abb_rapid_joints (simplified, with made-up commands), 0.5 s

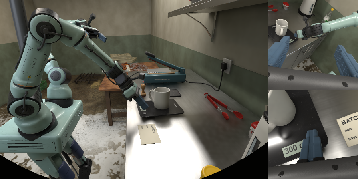R joints -26 24 -6 118 97 -30 93, 466 -87 967, 59 -7 -80, -12 -99 0, 0. L joints -1 -41 -11 124 44 66 112, 224 164 1272, 54 -78 -31, -75 -61 24, 94. Torso joints 337. Camera 411 -762 1322, 1 93 -37, 100 -3 -3
T_ROB_R: MoveAbsJ [-26.5,23.5,-6.3,117.6,97.5,-30.5,92.7], v10, fine, tool0;
T_ROB_R: g_MoveTo 0.0;
T_ROB_L: MoveAbsJ [-1.4,-40.7,-11.1,124.5,44.2,65.7,111.7], v10, fine, tool0;
T_ROB_L: g_MoveTo 94.0;
Set_torso [336.7];

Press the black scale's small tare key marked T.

T_ROB_R: MoveAbsJ [-26.2,26.4,-7.8,118.5,90.5,-28.6,100.1], v50, fine, tool0;
